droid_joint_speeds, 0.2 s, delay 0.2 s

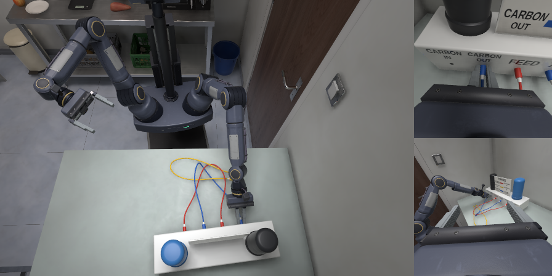R joints 13 -20 -18 104 57 84 90, 345 -264 389, 57 80 -18, 80 -59 -8, 110. L joints -6 51 -13 75 48 0 120, 758 220 53, 82 -6 -58, -7 -100 0, 13. Torso joints 401. Base. Camera 880 0 1130, -45 12 -88, 19 98 4

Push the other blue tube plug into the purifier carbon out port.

[0.00, 0.00, 0.00, 0.00, 0.00, 0.00, 0.00, 0.00, -0.05, 0.01, -0.08, 0.00, 0.03, 0.00, 0.03, 0.71, 0.000, 0.000, 0.000, 0.00]
